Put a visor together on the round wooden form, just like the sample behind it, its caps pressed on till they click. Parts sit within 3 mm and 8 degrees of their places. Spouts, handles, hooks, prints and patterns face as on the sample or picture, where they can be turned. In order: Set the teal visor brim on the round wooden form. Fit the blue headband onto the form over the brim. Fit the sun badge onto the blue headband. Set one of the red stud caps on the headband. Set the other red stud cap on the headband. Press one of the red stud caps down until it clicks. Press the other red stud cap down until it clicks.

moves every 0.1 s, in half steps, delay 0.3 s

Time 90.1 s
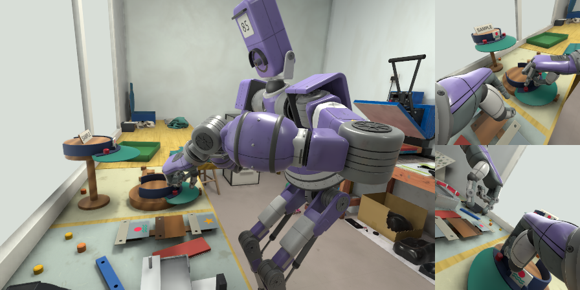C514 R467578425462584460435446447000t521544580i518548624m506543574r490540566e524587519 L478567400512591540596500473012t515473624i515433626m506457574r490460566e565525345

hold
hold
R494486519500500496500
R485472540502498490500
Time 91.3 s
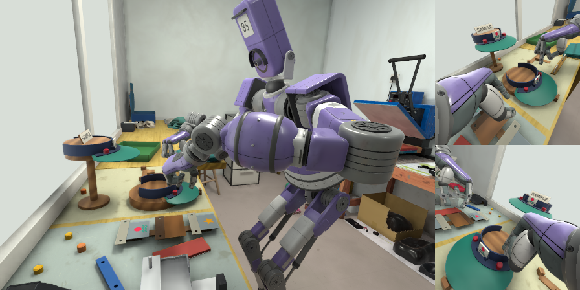C514 R460568456505593464426479436000t521544580i518548625m506543574r490540566e504573542 L478567400512591541596500473012t515473624i515433626m506457574r490460566e565525345

R490486566505494479500
R493492547
R496498527
hold
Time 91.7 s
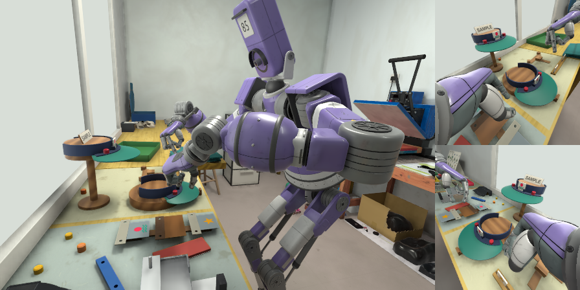C514 R458563476529591470429500430000t521544580i518548625m506543574r490540566e501564552 L478567400512591541596500473012t515473624i515433626m506457574r490460566e565525345

hold
hold
Rt500500502i499503501
Rt499498517i498517504m500501511r500499505
Rt497481538i500538504m499509531r499502526
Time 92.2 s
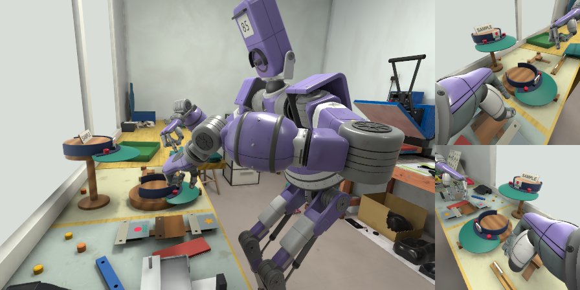C514 R458563478530591470429500430000t521544580i518548625m506543574r490540566e502563554 L478567400512591541596500473012t515473624i515433626m506457574r490460566e565525345

Rt495458541i503548500m498538547r497529551
Rt496448525m498559538r496557549
Rt498463506i504523495m499552518r498558528
Rt499481497m500525502r500540505
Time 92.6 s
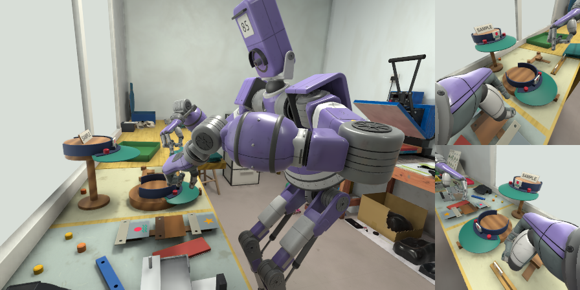C514 R458563478530591470429500430026t518527618i517583629m505553607r489542595e502563554 L478567400512591540596500473012t515473624i515433626m506457574r490460566e565525345

Rm500510499r501519498
hold
hold
hold
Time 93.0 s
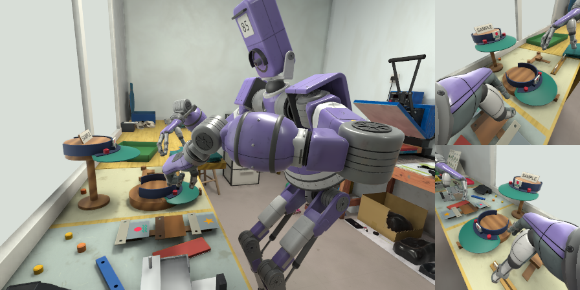C514 R458563478530591470429500430096t515489623i521602625m504603625r487604623e502563554 L478567400512591541596500473012t515473624i515433626m506457574r490460566e565525345

hold
hold
hold
hold
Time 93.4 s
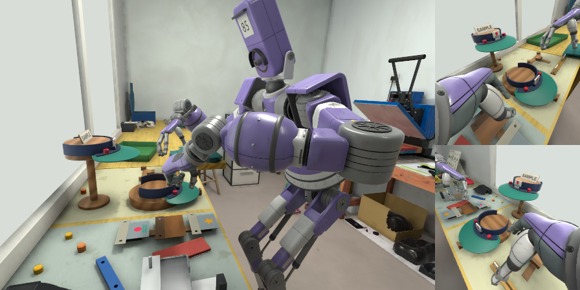C514 R458563478530591470429500430096t515488623i521602625m504606625r488607622e502563554 L478567400512591541596500473012t515473624i515433626m506457574r490460566e565525345

hold
hold
hold
hold
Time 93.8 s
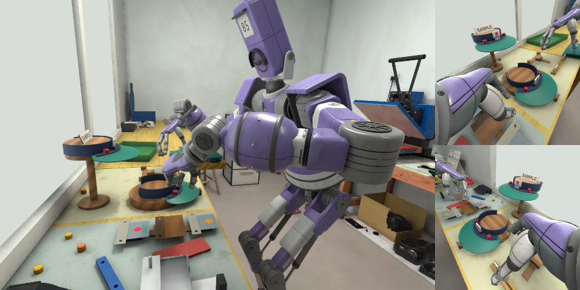C514 R458563478530591470429500430096t515488623i521602625m504606625r488607622e502563554 L478567400512591541596500473012t515473624i515433626m506457574r490460566e565525345

hold
hold
hold
hold
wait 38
done
